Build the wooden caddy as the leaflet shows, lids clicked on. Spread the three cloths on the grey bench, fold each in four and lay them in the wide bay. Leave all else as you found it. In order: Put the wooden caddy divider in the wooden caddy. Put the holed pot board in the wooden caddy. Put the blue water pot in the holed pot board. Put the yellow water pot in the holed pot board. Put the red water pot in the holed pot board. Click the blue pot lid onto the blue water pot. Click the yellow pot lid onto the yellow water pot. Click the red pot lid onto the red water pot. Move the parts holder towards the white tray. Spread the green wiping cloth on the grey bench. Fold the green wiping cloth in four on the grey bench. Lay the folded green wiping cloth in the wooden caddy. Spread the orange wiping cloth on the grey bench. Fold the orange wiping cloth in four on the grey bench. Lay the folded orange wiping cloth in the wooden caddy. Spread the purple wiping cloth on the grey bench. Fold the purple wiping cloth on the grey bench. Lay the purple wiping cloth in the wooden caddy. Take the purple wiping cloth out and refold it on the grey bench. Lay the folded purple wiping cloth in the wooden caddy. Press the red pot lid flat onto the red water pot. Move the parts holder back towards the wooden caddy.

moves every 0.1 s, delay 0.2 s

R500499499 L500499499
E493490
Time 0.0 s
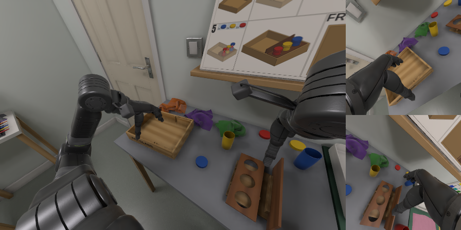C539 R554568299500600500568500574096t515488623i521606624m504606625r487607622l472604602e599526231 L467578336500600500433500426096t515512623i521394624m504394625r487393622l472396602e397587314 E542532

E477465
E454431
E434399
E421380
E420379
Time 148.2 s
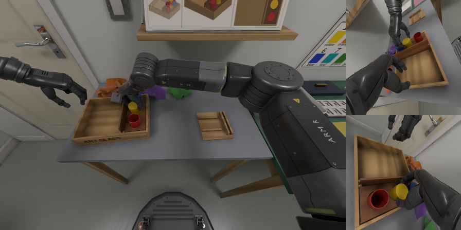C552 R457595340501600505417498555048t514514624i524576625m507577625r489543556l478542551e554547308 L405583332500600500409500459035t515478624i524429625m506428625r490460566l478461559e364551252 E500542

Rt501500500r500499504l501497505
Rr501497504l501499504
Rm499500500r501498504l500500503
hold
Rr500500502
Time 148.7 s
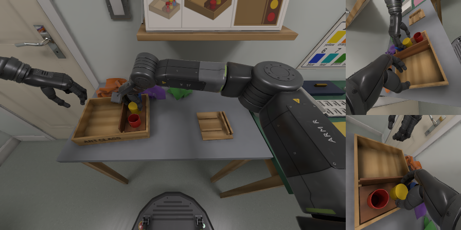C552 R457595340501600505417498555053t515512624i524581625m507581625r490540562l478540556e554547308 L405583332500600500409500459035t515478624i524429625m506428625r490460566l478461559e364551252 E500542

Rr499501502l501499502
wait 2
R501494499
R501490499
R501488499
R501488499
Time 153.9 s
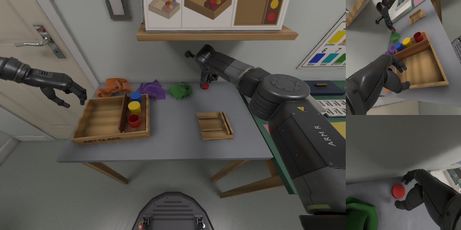C552 R547610398500600499569501573061t515509624i524585625m506585625r490540566l479539560e564554307 L405583332500600500409500459035t515478624i524429625m506428625r490460566l478461559e364551252 E500542

R501499499
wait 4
R501501499
R501502499
R500504499
R500504499
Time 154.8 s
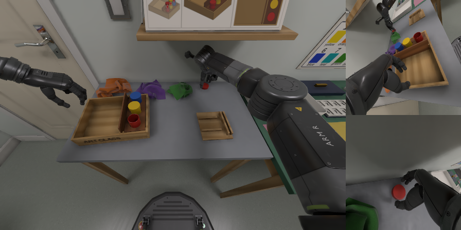C552 R547611398500600500568500573061t515509624i524585625m506585625r490540566l479539559e563555308 L405583332500600500409500459035t515478624i524429625m506428625r490460566l478461559e364551252 E500542

R500505499
R501504499
R501503499
hold
hold
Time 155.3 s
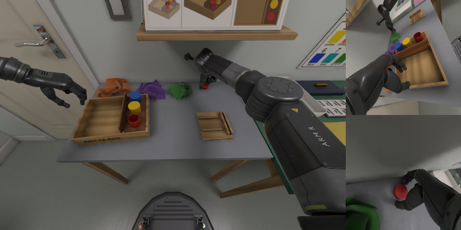C552 R547614399500600500568500573061t515509624i524585625m506585625r490540566l479539559e562556308 L405583332500600500409500459035t515478624i524429625m506428625r490460566l478461559e364551252 E500542

hold
Rt500506500i500495500m500495500
hold
Rt500505500i500495500m500495500
Rt500504500i500495500m500495500
Rt500504500i500495500m500495500
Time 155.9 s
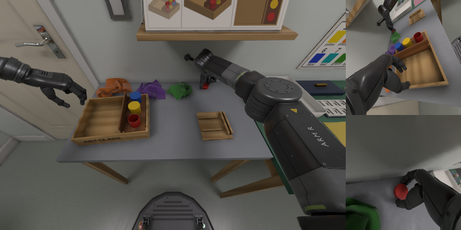C552 R547614399500600500568500573052t515514624i524580625m506581625r490540566l479539559e562557308 L405583332500600500409500459035t515478624i524429625m506428625r490460566l478461559e364551252 E500542

Rt500504500i500495500m500495500
Rt501500500i499499500m500499500
Rt501508499i499497499m500497499r500500499l500500499
Rt501516497i499493499m500494498r500500497l501500497
Rt501521496i499490498m500491497
Rr500500497l501501497
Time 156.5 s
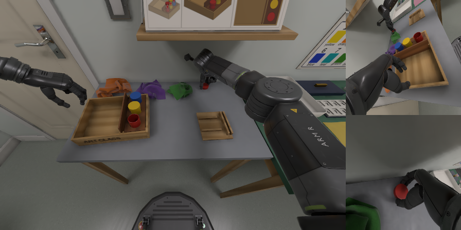C552 R547614399500600500568500573045t515515625i524576625m506576625r490540566l479539559e562557308 L405583332500600500409500459035t515478624i524429625m506428625r490460566l478461559e364551252 E500542

Rt501520496i499488498m500490497r500500497
Ri499489498m500490498l500500498
Rr500500497l500500498
hold
R501496496t501521496r500501497l500501498
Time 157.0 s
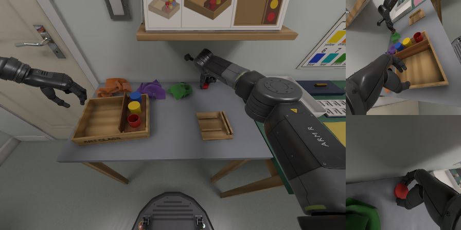C552 R547614399500600500568500573043t515517624i524575625m506575625r490540561l479540555e562556308 L405583332500600500409500459035t515478624i524429625m506428625r490460566l478461559e364551252 E500542

R500490491
R499485484501498500500
R497485476500494500500r500501499l500501498
R496488468500491500500
R493490463500490501500
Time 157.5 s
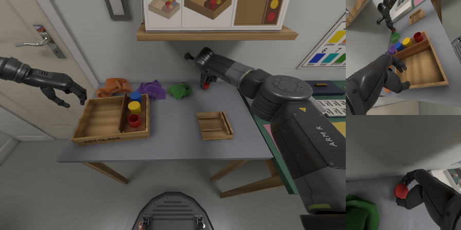C552 R546611396500600501568500574043t514517624i524575625m506575625r490541557l478541552e568554307 L405583332500600500409500459035t515478624i524429625m506428625r490460566l478461559e364551252 E500542

R491493461499490501500r500501499
R489493462499490500500
R488493465499489500500
R488492467499487500500
R487492469499486501500
